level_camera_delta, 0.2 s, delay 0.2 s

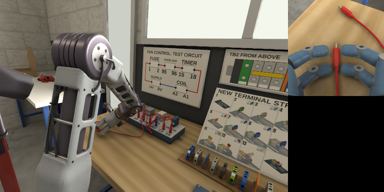R -220 431 692, -72 67 16, 21 -1 98, 17, tips 18 -18 131, 18 15 131, -18 15 130, -18 -15 130. Base. Camera 1246, 2 32 95, 100 -5 0

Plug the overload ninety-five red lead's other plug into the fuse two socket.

R500502501500500500487t500506500i500492500m500493501r500507501 B500500500
